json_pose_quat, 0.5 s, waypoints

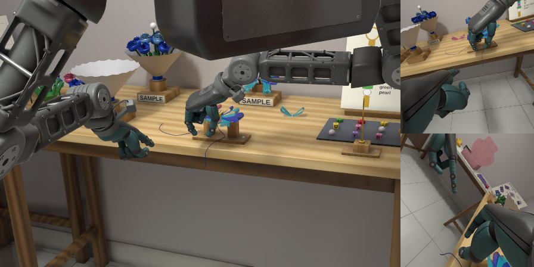R 448 -100 854, 26 -10 -96, 63 77 9, 11, tips 15 28 124, 15 65 126, 7 44 74, -10 40 66. L 364 102 833, -23 -20 -95, -82 57 8, 0, tips 30 -82 89, 28 -146 93, 5 -41 64, -10 -38 59. Base. Camera -772 504 1348, 84 -41 -34, -46 -89 -6
{"right": {"position": [0.448, -0.100, 0.854], "rotation": [0.142, 0.338, 0.930, -0.002], "gripper": 0.011, "thumb": [0.015, 0.028, 0.124], "index": [0.015, 0.065, 0.126], "middle": [0.007, 0.044, 0.074], "ring": [-0.010, 0.040, 0.066]}, "left": {"position": [0.364, 0.102, 0.833], "rotation": [0.149, 0.465, -0.872, 0.033], "gripper": 0.000, "thumb": [0.030, -0.082, 0.089], "index": [0.028, -0.146, 0.093], "middle": [0.005, -0.041, 0.064], "ring": [-0.010, -0.038, 0.059]}, "base": [0.000, 0.000, 0.000]}

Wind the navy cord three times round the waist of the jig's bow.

{"right": {"position": [0.448, -0.100, 0.801], "rotation": [0.310, 0.392, 0.854, -0.147], "gripper": 0.012, "thumb": [0.015, 0.029, 0.124], "index": [0.015, 0.066, 0.126], "middle": [0.006, 0.044, 0.074]}, "left": {"gripper": 0.001, "index": [0.028, -0.146, 0.094], "middle": [0.005, -0.040, 0.064], "ring": [-0.010, -0.037, 0.059]}}
